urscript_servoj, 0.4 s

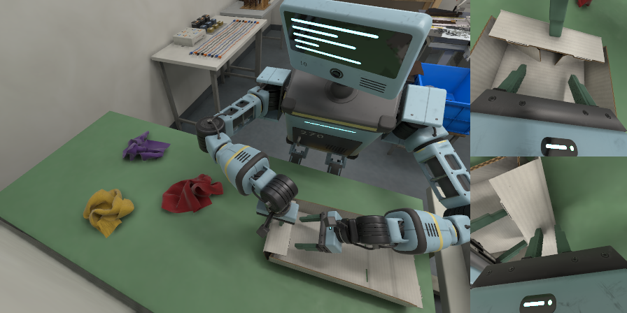R joints 126 22 -88 89 102 -97 64, 512 -82 81, -15 0 -99, 6 -100 -1, 24. L joints 97 38 -72 107 93 -50 -27, 500 5 40, 6 -78 -62, -100 -7 0, 84. Torso joints 333. Base. Camera 855 -37 751, -61 -31 -73, -40 91 -5
servoj([2.1971, 0.3919, -1.5427, 1.5497, 1.7754, -1.6851, 1.1119]) # right
rq_move(199) # right
servoj([1.6978, 0.6575, -1.2501, 1.8739, 1.6247, -0.8811, -0.4665]) # left
rq_move(60) # left
set_torso([0.333])
set_base([0.000, 0.000, 0.0000])

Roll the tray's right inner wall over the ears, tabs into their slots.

servoj([2.1920, 0.3885, -1.5498, 1.5450, 1.7731, -1.6867, 1.1099]) # right
rq_move(198) # right
servoj([1.6966, 0.5624, -1.2725, 1.8113, 1.5681, -0.8666, -0.4310]) # left
set_base([0.000, 0.000, 0.0005])
